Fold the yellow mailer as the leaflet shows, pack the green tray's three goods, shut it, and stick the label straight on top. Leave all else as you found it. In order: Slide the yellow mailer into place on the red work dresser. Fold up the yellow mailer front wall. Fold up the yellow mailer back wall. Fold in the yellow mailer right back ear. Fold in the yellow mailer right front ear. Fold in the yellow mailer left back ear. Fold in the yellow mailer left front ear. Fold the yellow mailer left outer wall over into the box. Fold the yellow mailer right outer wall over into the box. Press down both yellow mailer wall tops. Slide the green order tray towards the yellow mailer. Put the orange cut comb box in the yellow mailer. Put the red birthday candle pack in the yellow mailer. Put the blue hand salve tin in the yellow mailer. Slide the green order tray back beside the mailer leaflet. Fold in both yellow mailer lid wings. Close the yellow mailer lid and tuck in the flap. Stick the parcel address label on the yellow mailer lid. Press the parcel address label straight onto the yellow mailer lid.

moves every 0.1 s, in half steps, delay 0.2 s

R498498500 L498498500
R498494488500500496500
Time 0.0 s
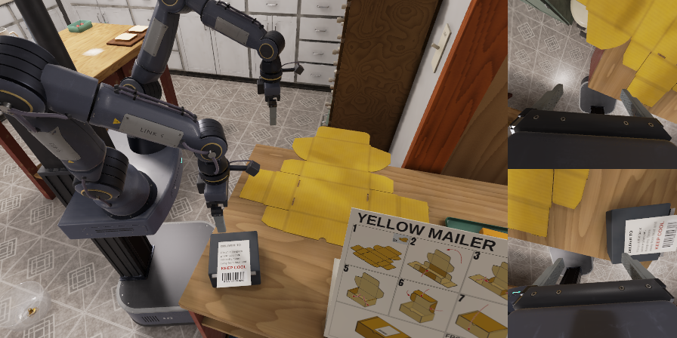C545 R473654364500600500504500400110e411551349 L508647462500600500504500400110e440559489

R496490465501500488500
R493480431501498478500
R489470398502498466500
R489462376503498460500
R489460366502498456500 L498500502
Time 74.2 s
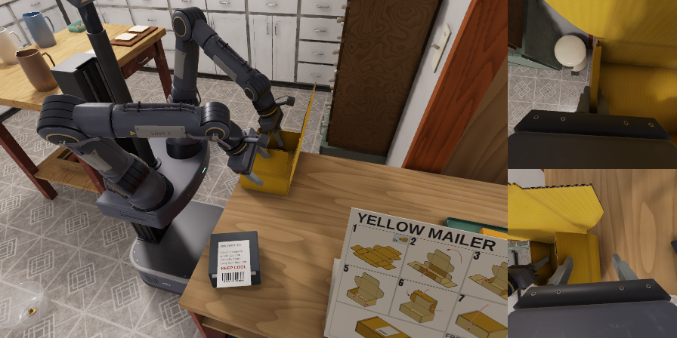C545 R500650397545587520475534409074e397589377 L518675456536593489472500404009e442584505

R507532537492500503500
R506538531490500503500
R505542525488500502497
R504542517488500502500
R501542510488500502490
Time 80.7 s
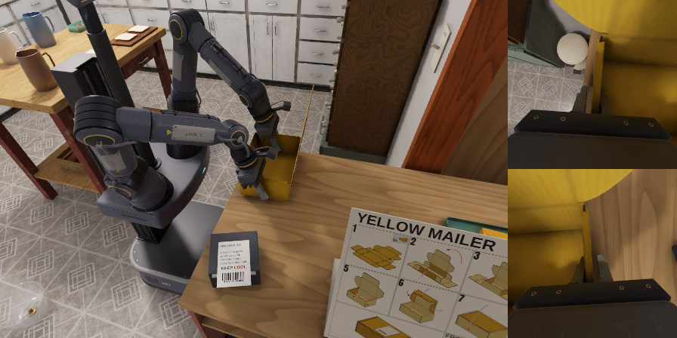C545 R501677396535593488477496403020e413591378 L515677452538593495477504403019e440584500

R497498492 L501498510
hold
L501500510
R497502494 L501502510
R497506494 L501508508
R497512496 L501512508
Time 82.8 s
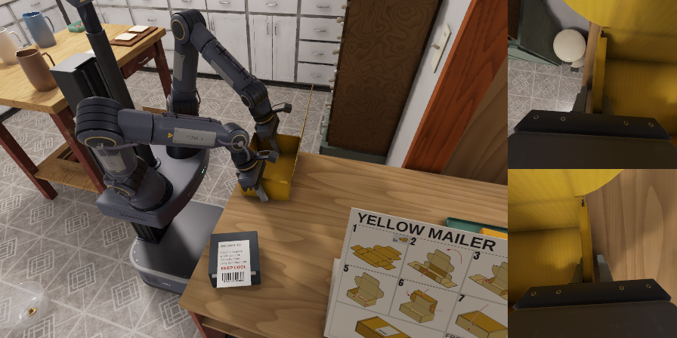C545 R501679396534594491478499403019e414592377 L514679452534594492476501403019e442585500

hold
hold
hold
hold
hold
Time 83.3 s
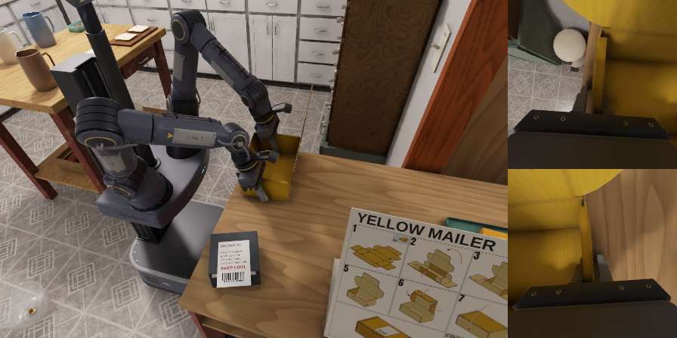C545 R501679396534594491477499403019e414592377 L514679452534594492476501403019e443585500

R502520498497502496509 L504518500501500494509
R502510500 L502510498
R502492502499502496500 L502492496501498494500
R501470504500502498500 L500470496500498498500
R500440504499502510500 L497440496503498508500
R493416505499500522500 L492418499509500521500
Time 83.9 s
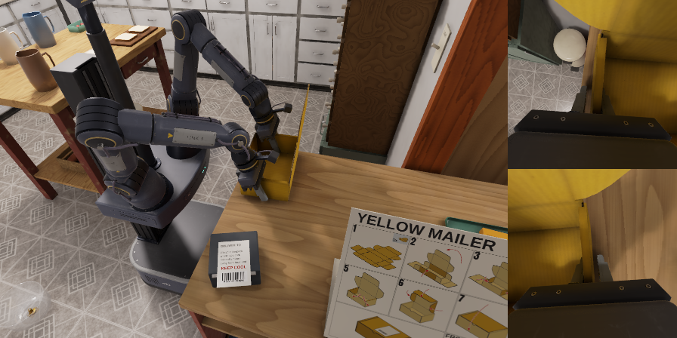C545 R501678397534594492477499403019e414592377 L514678452534594493477501403028e442585500

R491410505500502532500 L492410503515498528500
R490418501498502536500 L491418505518498531500
R491448493486504532500 L494448513527496524500
R490482485476504527500 L499482520534496514500
R492510487480502518500 L500508516526498505500
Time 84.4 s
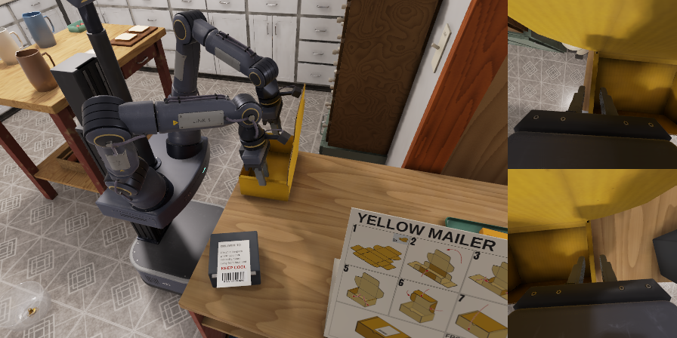C545 R500659397514599491476494403028e418592380 L513659451516599502478506403028e444586499

R497520496 L499520508512500501500
R498522500498500502500 L498524504
R498520502 L498522502
R498518500 L498518502
R498520500 L500520502
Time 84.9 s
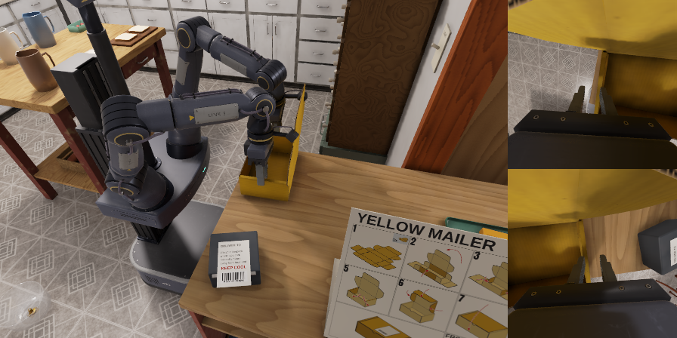C545 R499659395500598479476479405028e425594382 L513659454510598519478521405027e447588492

R498522500 L500522502
hold
hold
hold
hold
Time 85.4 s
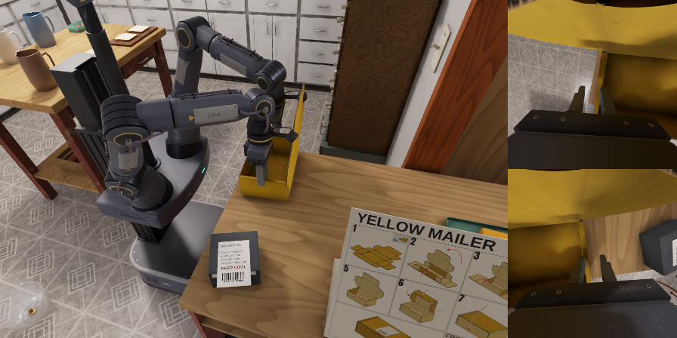C545 R499660395501598479476480405027e425594382 L513660454510598518478520404027e448588491

hold
R498516498 L500516502
R498508498e505496493 L500508502e499492494
R498496498e505484493 L500496504e499478494
R498478498e502468496 L500478502e499466496
R498460502e500458500 L498460502e500458500
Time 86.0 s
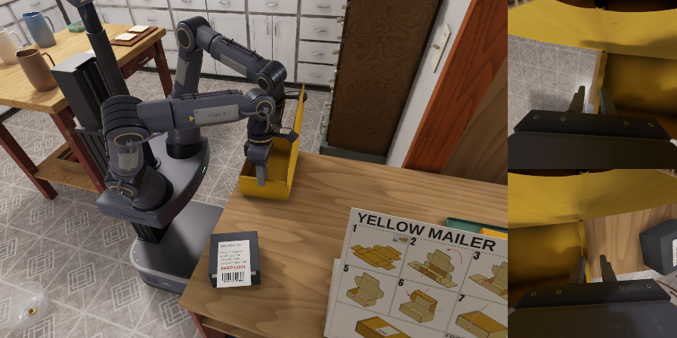C545 R499660395500598479476480405028e425594382 L513660454510598519478520405027e448588491

R496446503e498454502 L496446501e498454502
R498446502e500456502 L496446501e500456500
R498450502e502458500 L498452500e500458498
R498456502e502458500 L500456500e502458498
R498458502e502458500 L500458502e502458498
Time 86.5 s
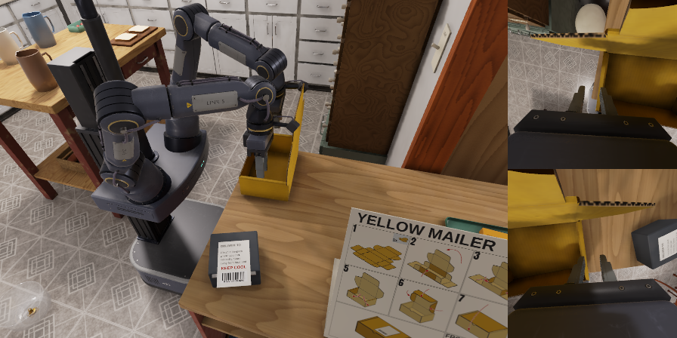C545 R499650395500598479476479405028e425584382 L513650454510598519478521405028e447577491

R498460502e502458500 L498460502e502458498
R498458500e502458498 L498458502e502458498
R498458500e502458498 L498456500e502458498
R500454502e502456500 L500454500e502456498
R498456502e502458500 L498456502e502458498
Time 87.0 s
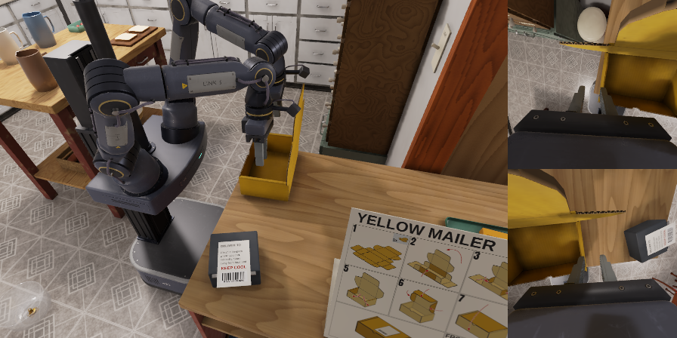C545 R499639395500598479476479405028e425573382 L513639454510598519478521405028e447566491

R498460502e502460500 L498460502e502460498
R498458500e502460500 L498460502e500458498
R498458502e502460500 L498460502e502458498
R498456502e502460500 L498456502e502458498
R498458502e502460500 L498458502e502460498
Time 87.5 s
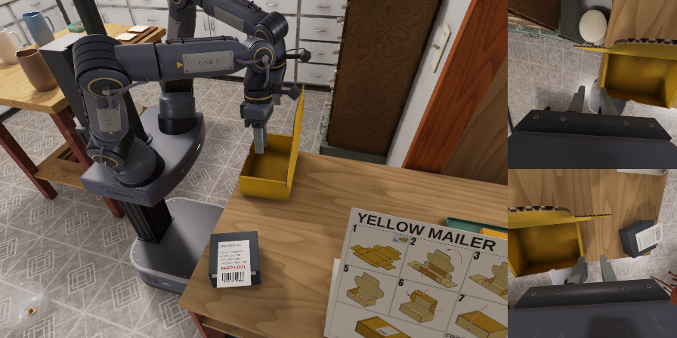C545 R499627394500598479476479405028e425561382 L513627454510598519478521405028e447555491

R500458502e502460500 L498458500e502460498
R498460502e502460498 L498460500e502460498
R498462500e502460498 L500460502e502458498
R498468500e504460499 L498468502e502458496
R498478502e504472499 L498478502e502470496
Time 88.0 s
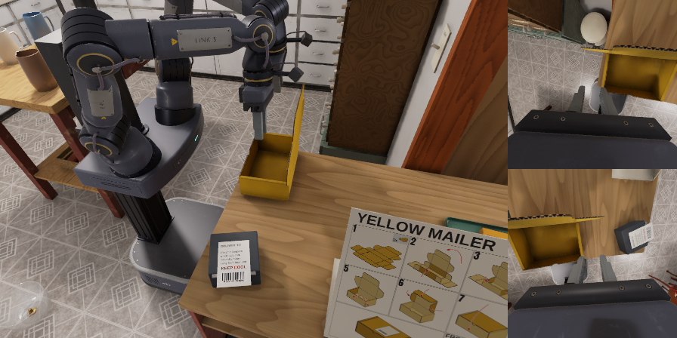C545 R499616395500598479476479405028e425550382 L513616454510598519478521405028e447544491

hold
hold
hold
hold
hold
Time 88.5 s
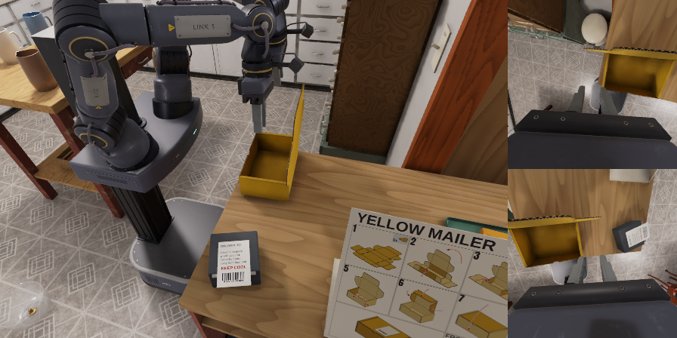C545 R499612394500598479476479405028e425545381 L513612454510598519478521405028e447538491

B499499504
B498496510
B496492517
R498498500 B494489524
B493487531
B492484539
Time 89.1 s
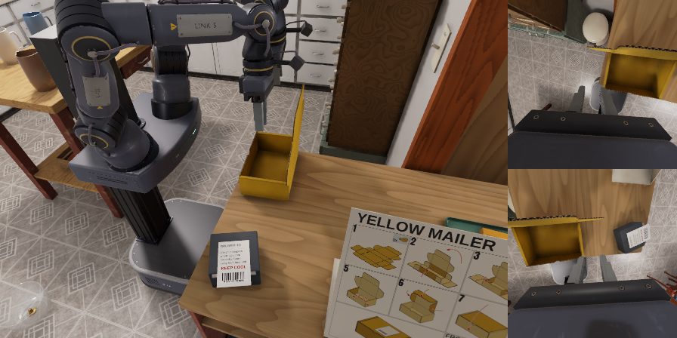C545 R500612396501598479479479404028e426545381 L512612456509598519481521404028e445538491

B490481546
B489478552
B488475558
B487473562
B486471569
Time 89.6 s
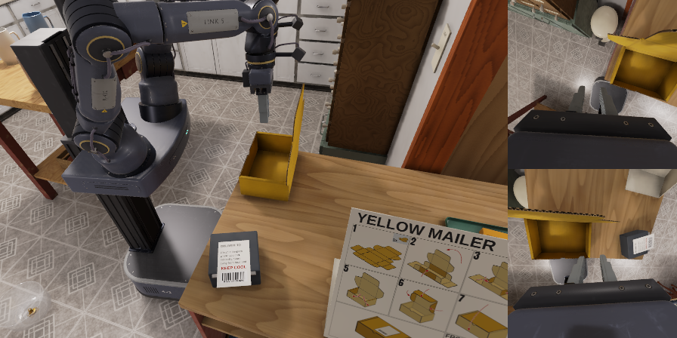C545 R502612406504598479493479402028e432545380 L506612467506598521495521402028e434538491

B486470571
B484467577
B484465580
B484465581
B483464584
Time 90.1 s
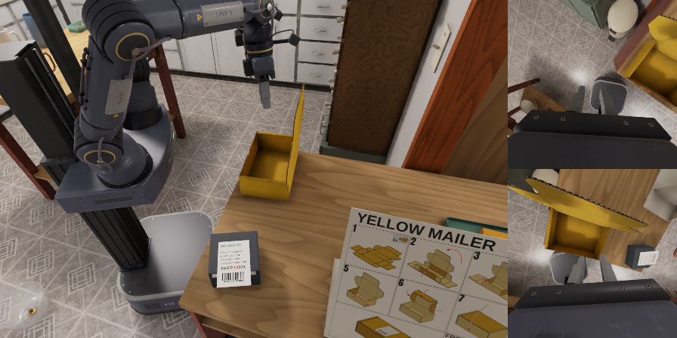C545 R503612423509598481518479404028e441545379 L491612483501598521520521404028e416538488

B483463587
B483463586
B482462589
B482462588
B483463585
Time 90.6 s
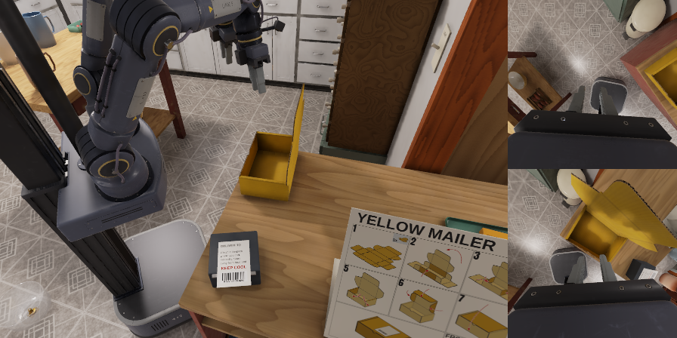C545 R498612442514598484546479414028e453545382 L468612496494598521548521415028e395538478

B483463586
B484465582
B484466580
B485468574
B486470570
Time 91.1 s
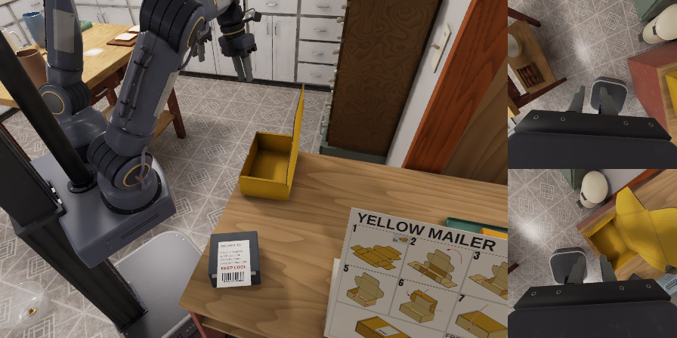C545 R487612459519598489571479433028e463545389 L442612501488598518572521434028e378538462

B486471567
B487473562
B488476556
B490479551
B491482544
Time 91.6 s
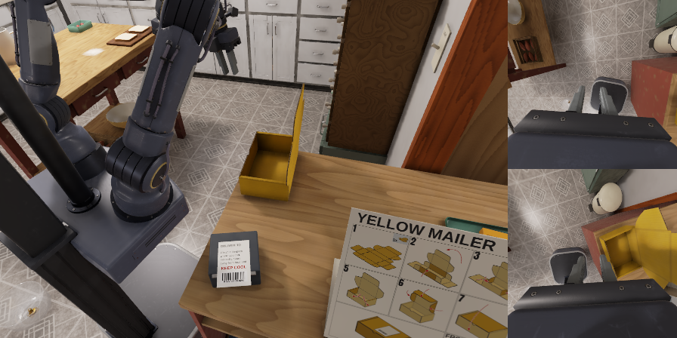C545 R475612470521598495585479452028e469545396 L421612499484598514586521454028e369538445

B492485537
B493487531
B495490524
B496493516
B498496509
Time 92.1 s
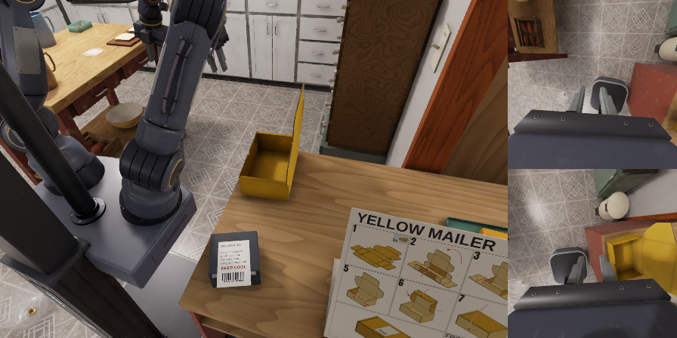C545 R466612476521598498592479466028e472545401 L408612496482598512593521468028e365538434

hold
hold
hold
hold
R514488484502506502472
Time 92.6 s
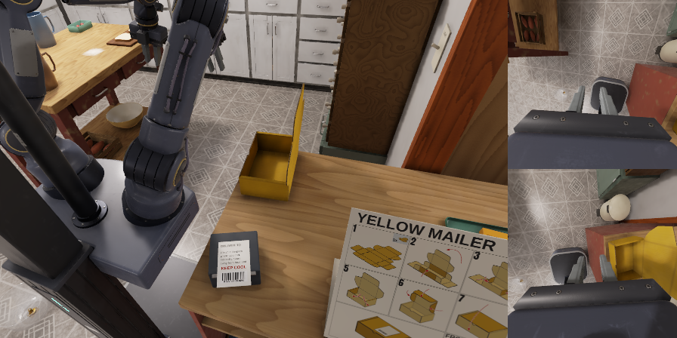C545 R465612477521598498593479469028e472545402 L406612495481598511593521471028e365538432

R534478470503512504500
R561460447505522509500
R579448431506530513500
R590442423508534515500
R591444421508534513500
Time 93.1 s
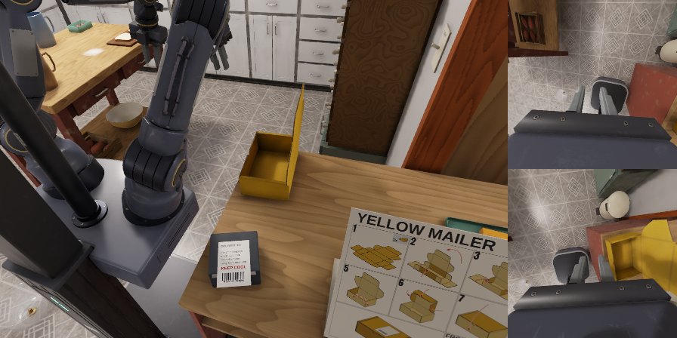C545 R471608471518598499591483461016e474542394 L406612495482598511593521471028e365538432

R593448419509534511500
R593456417507534509500
R593468415505532505500
R594478413506530501500
R596490409504528499500
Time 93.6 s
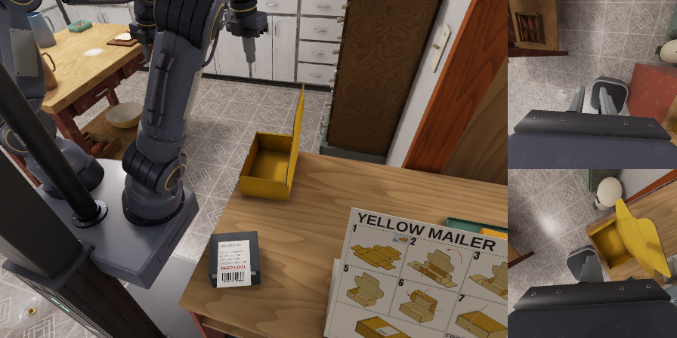C545 R496594450507600503575497434000e473538372 L406612495481598511593521471028e365538432

R596498407505528495500
R597502405503528492500
R592504407503528492500
R596506407503528494500
R596510407503528492500
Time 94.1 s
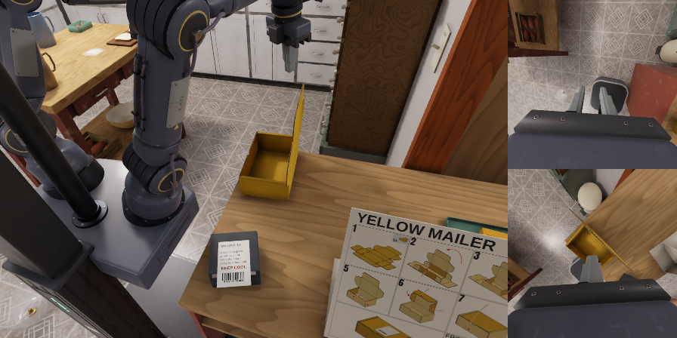C545 R522592427509599506556500417000e468536362 L406612495481598511593521471028e365538432

R591520415503524490500
R587532420503522490500
R586550426503522488500
R585566432504520486500
R583578436502516484500
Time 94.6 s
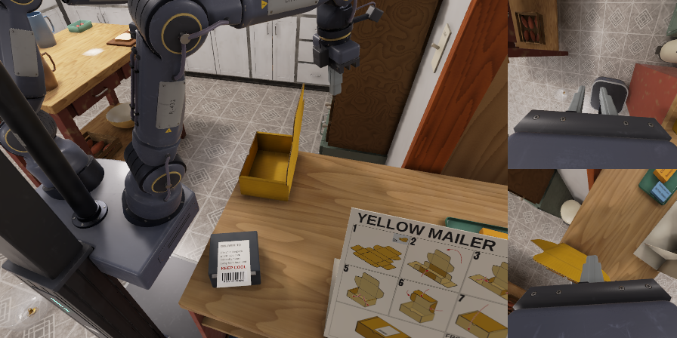C545 R547597404517598506535500406000e469536362 L406612495481598511593521471028e365538432

R580582439502516484500
R580588439502516484500
R580586441504516484500
R580586443504514484500e562538508
R579586445502514484500e566544504
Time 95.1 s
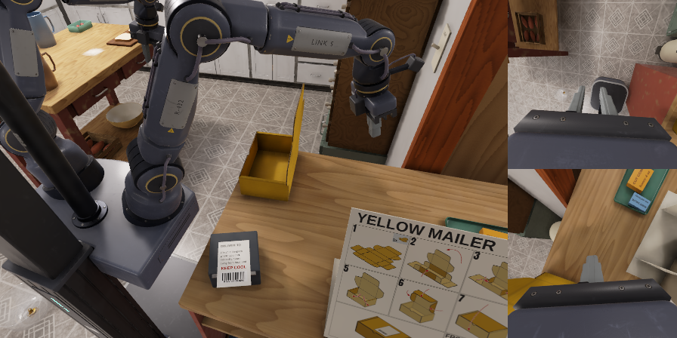C545 R570617387530595505519499402000e479541366 L406612495481598511593521471028e365538432

R585590448502514482500
R586586458502510480500
R589586463502508480500
R593586467502508480500
R594586471501506478500
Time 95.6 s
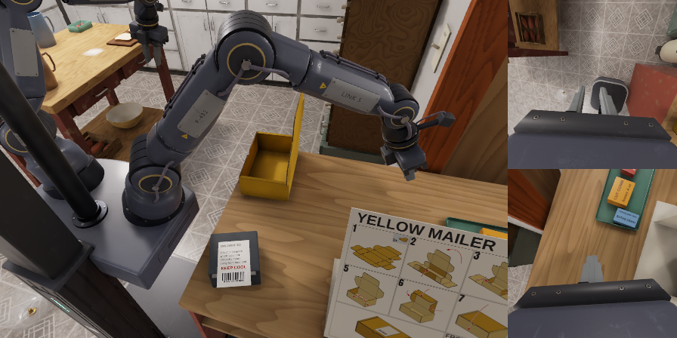C545 R592640373544590502507499400000e496553368 L406612495481598511593521471028e365538432

R590584477501506478500
R571566483502504482500
R548544490501502488500
R523518497
hold
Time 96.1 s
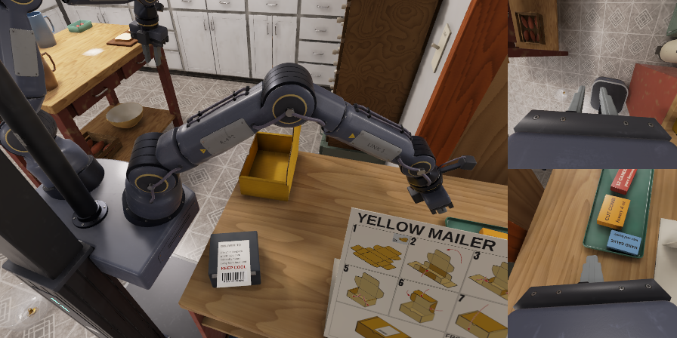C545 R616662365558582500501500400000e513575367 L406612495481598511593521471028e365538432

hold
hold
hold
hold
hold
hold
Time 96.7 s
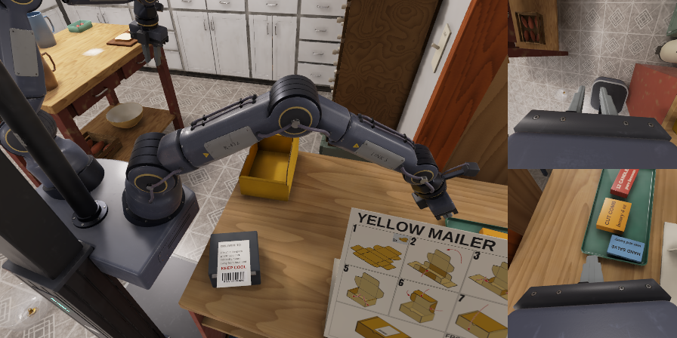C545 R619665365560580500501500400000e515579367 L406612495481598511593521471028e365538432

R496496501
hold
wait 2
R506502497500500498500
R517510494500502496500
R532518488501502494500
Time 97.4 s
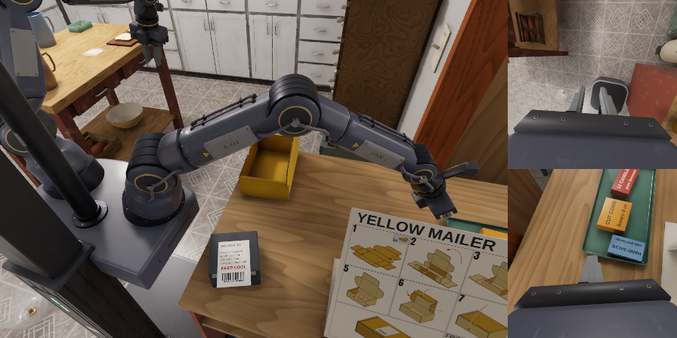C545 R619664365560580500501500400000e515579367 L406612495481598511593521471028e365538432

R544522483501502494500
R544526483501502494500
R536530488501502494500
R519528494
R504528497
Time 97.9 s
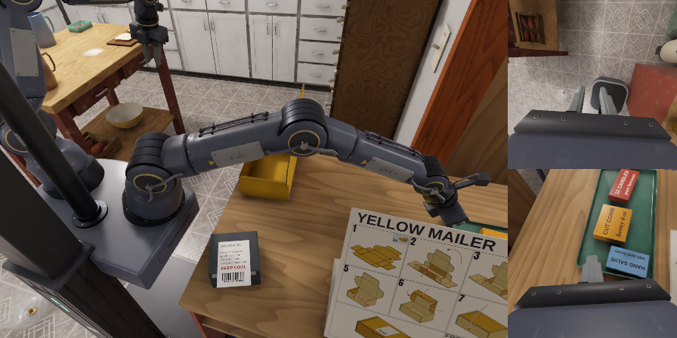C545 R629671362563577500499500400000e519591366 L406612495481598511593521471028e365538432

R494522499500502500500
R486518502500502504500
R473508509499498510500
R459502509500496514500
R444496511500496518500
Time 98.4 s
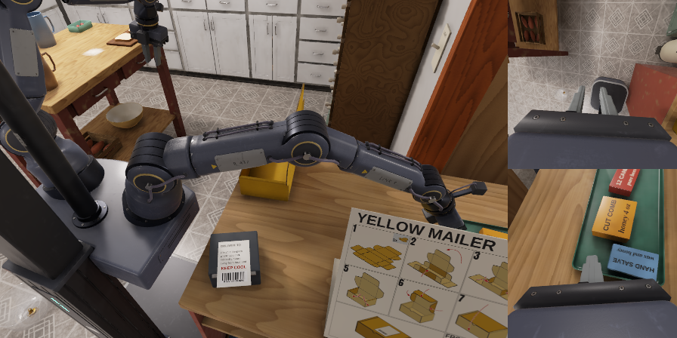C545 R629678363562578499498500400000e521598366 L406612495481598511593521471028e365538432

R434500512499494522500
R432500514499494524500
R432500514499494524500
R430500513499492522500
R428500513499490520500
